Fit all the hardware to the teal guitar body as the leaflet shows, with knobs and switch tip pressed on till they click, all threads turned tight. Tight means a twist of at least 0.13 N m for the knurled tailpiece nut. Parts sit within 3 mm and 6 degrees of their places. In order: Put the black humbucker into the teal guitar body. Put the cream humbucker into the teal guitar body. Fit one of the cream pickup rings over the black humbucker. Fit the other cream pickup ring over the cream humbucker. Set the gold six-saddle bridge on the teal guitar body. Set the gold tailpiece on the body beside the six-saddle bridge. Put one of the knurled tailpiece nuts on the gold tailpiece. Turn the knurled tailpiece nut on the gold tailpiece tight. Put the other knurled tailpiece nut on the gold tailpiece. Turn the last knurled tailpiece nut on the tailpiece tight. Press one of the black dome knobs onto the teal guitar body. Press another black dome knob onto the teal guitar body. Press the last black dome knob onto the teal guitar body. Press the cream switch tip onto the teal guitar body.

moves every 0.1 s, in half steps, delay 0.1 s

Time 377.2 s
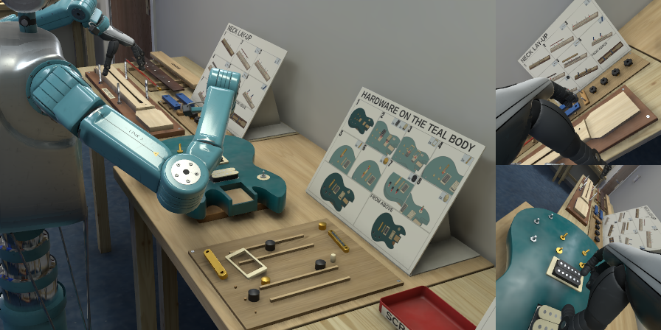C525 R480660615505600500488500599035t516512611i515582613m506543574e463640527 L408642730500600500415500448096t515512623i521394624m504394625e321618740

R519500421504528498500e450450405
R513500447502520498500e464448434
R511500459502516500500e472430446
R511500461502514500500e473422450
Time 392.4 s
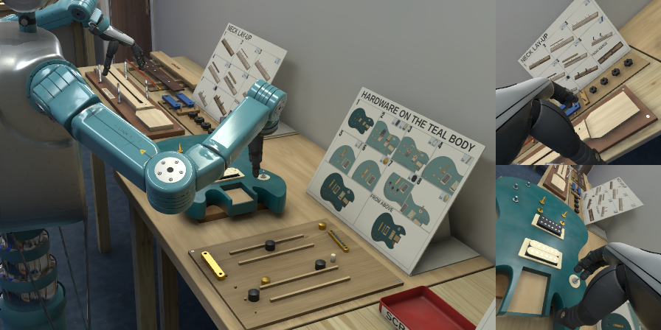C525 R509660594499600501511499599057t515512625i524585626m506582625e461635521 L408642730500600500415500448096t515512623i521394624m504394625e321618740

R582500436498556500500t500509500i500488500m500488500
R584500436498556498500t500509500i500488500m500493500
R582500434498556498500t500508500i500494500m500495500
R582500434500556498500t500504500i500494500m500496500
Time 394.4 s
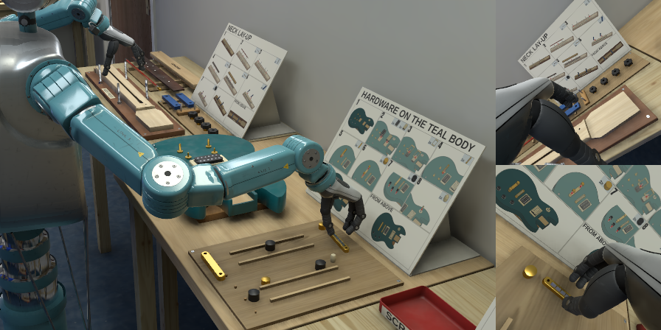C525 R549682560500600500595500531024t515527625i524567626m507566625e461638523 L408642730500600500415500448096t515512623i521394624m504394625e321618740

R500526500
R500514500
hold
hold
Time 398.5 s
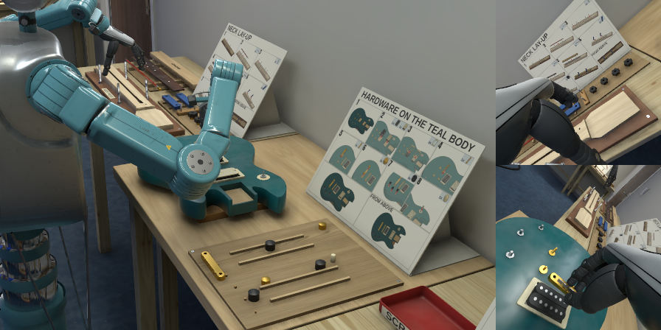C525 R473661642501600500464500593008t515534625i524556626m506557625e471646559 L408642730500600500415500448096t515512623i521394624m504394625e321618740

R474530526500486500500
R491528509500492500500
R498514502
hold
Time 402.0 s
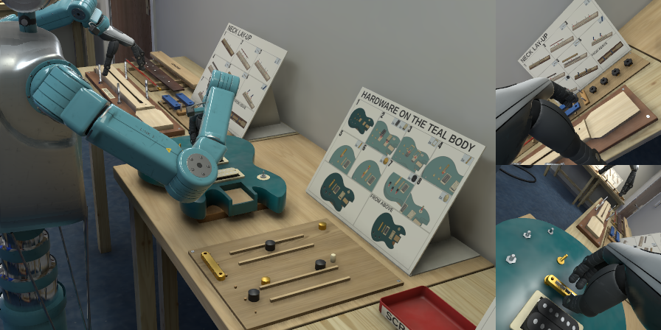C525 R470666645499600501460498591025t515527625i524567626m507567626e470649561 L408642730500600500415500448096t515512623i521394624m504394625e321618740

R509458431500532502500
R512476411500538502500
R514490403498538500500
R513498399498538500500
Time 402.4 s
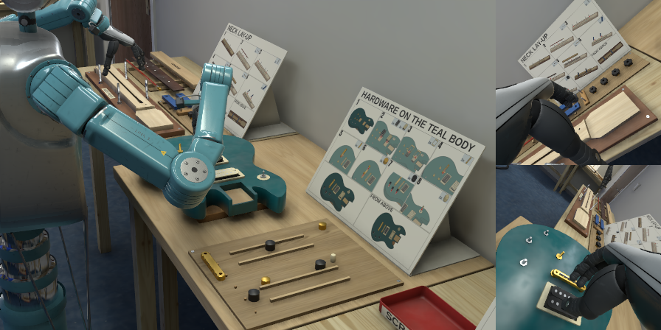C525 R472660627499600501484498599029t515525625i524569626m507569626e467646542 L408642730500600500415500448096t515512623i521394624m504394625e321618740

R513502399500538502500
R513502399500538502500
R514502403498538500500
R511500423498530500500e453402401
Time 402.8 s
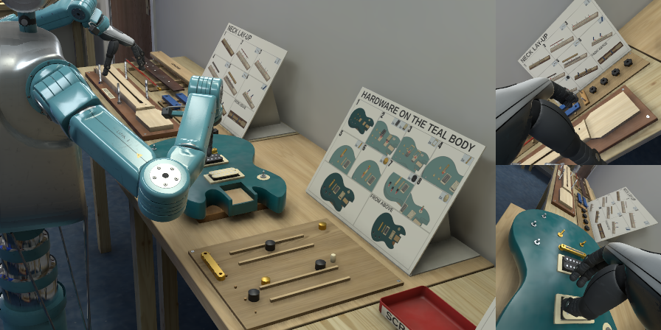C525 R474660606499600502513498599029t515525625i524569626m507569626e456635515 L408642730500600500415500448096t515512623i521394624m504394625e321618740

R508500445498520500500e463412432
R505500458500516502500e463458456
R505500460500516500500e460518477
R507502449498518500500e451568487
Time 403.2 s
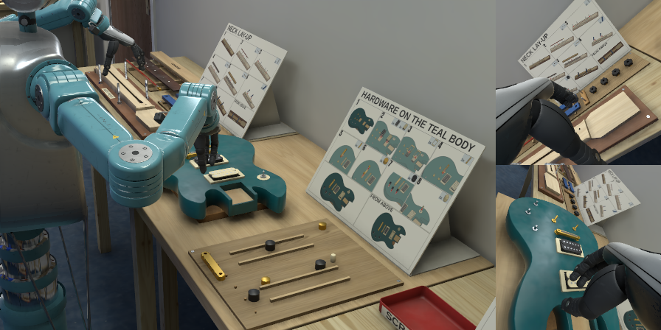C525 R475660596499600502527498596029t515525625i524569626m507569626e447626505 L408642730500600500415500448096t515512623i521394624m504394625e321618740

R511500425498528500500
R514500405498536500500
R515502395498540500500
R513502397498540502500
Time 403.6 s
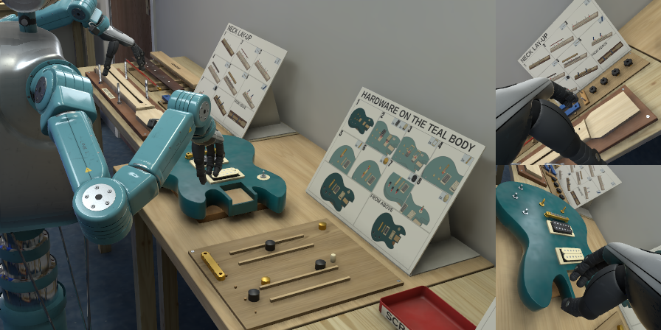C525 R478660577500600502549498587029t515525625i524569626m507569626e430644503 L408642730500600500415500448096t515512623i521394624m504394625e321618740

R513502397498540502500
R513502397496540500500e432524497
R513504399496538500500e439512494
R515508401498538500500e444512500
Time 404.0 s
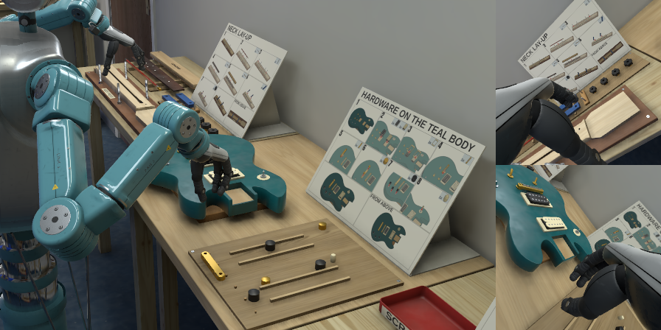C525 R480660555500600501572499570029t515525625i524569626m507569626e415651503 L408642730500600500415500448096t515512623i521394624m504394625e321618740

R516520403498540502500
R512536413498538502500
R508554435498534500500
R505560462500528500500
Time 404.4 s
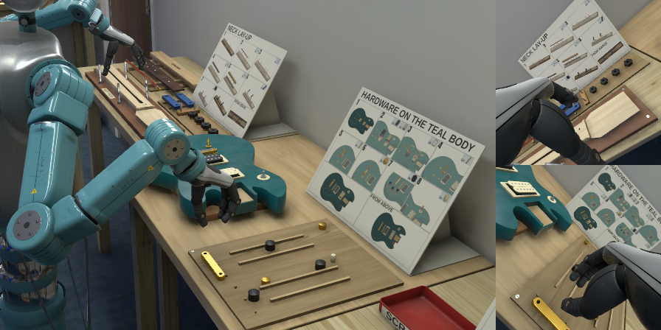C525 R482667537500600501588500548029t515525625i524569626m507569626e403655506 L408642730500600500415500448096t515512623i521394624m504394625e321618740

R503556482500520500500
R500542494498512500500
R500522500
hold
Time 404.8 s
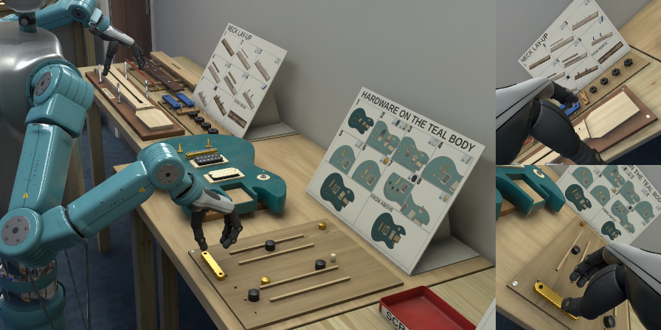C525 R482676535499600501592500538029t515525625i524569626m507569626e398658509 L408642730500600500415500448096t515512623i521394624m504394625e321618740

hold
hold
Re501510508
Re508528524
Re515542539
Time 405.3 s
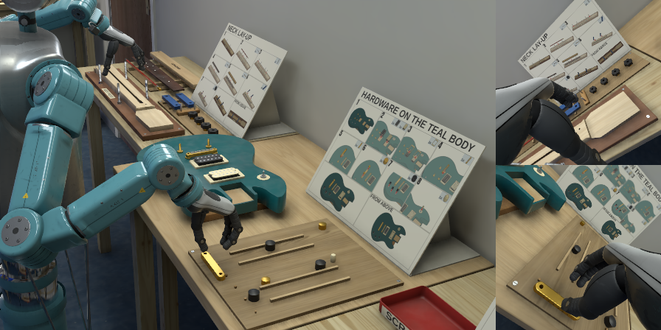C525 R482676535500600501592500539029t515525625i524569626m507569626e399661511 L408642730500600500415500448096t515512623i521394624m504394625e321618740

Re519544545
Re521542547
hold
Re507512514
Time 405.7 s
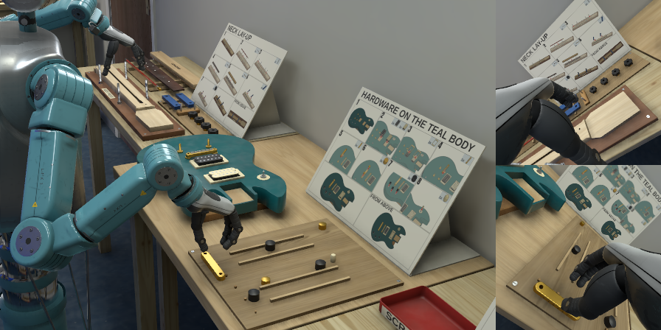C525 R482676535500600501592500539029t515525625i524569626m507569626e403668520 L408642730500600500415500448096t515512623i521394624m504394625e321618740

hold
hold
R501508486500498500500
R502518474
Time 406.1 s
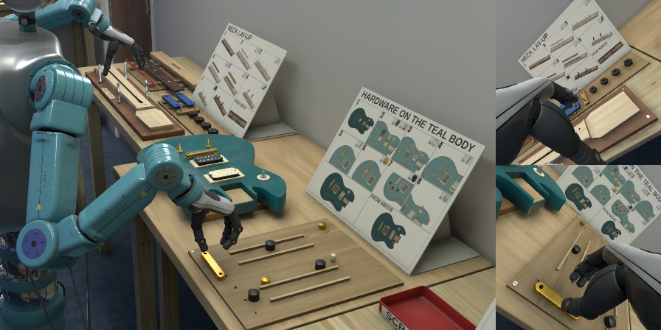C525 R482676535500600501592500539029t515525625i524569626m507569626e403669520 L408642730500600500415500448096t515512623i521394624m504394625e321618740

R503532478498496500500
R501544490
R500542498
R500532500500500498500
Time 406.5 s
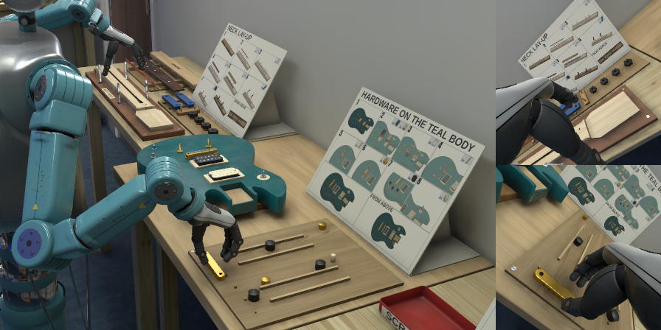C525 R483683531499600500591500541029t515525625i524569626m507569626e400670522 L408642730500600500415500448096t515512623i521394624m504394625e321618740

R500518498
R500506500
hold
hold
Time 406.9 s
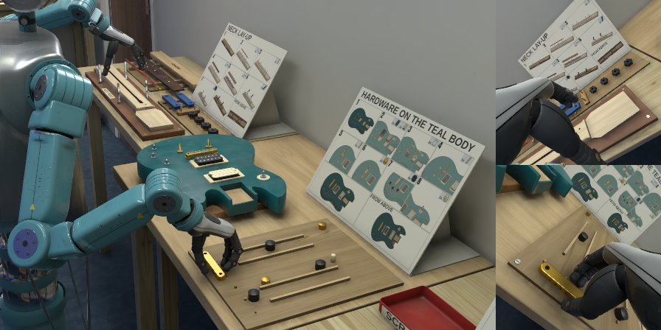C525 R483686531501600500591499541029t515525625i524569626m507569626e399670523 L408642730500600500415500448096t515512623i521394624m504394625e321618740

Rt500507500i500494500m500494500
hold
Rt500507500i500493500m500494500
Rt500502499i500493499m500494499
Rt500501499i500493499m500494499
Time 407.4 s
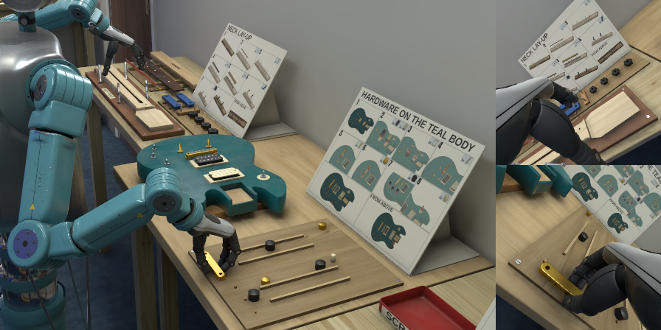C525 R482686531500600500591500541018t515529625i524562626m507562626e399670523 L408642730500600500415500448096t515512623i521394624m504394625e321618740

Ri500494500m500494500
Rt500502500i500499500m499500500
Rt501509498i499499499m499499499
R500488500t501512497i499498498m499499498
